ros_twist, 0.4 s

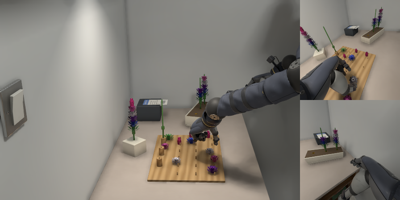R 335 -147 104, 34 37 -86, 78 -63 3, 96, tips 15 -12 123, 21 106 124, 4 106 125, -13 107 122, -28 104 102. L 428 297 65, -17 -38 -91, -92 40 0, 24, tips 15 -19 124, 15 -74 125, 6 -43 74, -10 -41 66, -21 -39 59. Camera 115 1601 652, 36 -88 -30, -93 -37 -5

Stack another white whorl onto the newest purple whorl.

right_twist: {linear: {x: 0.000, y: 0.000, z: 0.000}, angular: {x: 0.00, y: 0.00, z: 0.00}}
right_gripper: {position: 0.096}
right_thumb: {thumb_x: 0.000, thumb_y: 0.000, thumb_z: 0.000}
right_index: {index_x: 0.000, index_y: 0.000, index_z: 0.000}
right_middle: {middle_x: 0.000, middle_y: 0.000, middle_z: 0.000}
right_ring: {ring_x: 0.000, ring_y: 0.000, ring_z: 0.000}
right_little: {little_x: 0.000, little_y: 0.000, little_z: 0.000}
left_twist: {linear: {x: -0.003, y: 0.004, z: -0.028}, angular: {x: -0.01, y: -0.01, z: -0.01}}
left_gripper: {position: 0.025}
left_thumb: {thumb_x: 0.000, thumb_y: 0.000, thumb_z: 0.000}
left_index: {index_x: 0.000, index_y: 0.000, index_z: 0.000}
left_middle: {middle_x: 0.000, middle_y: 0.000, middle_z: 0.000}
left_ring: {ring_x: 0.000, ring_y: 0.000, ring_z: 0.000}
left_little: {little_x: 0.000, little_y: 0.000, little_z: 0.000}
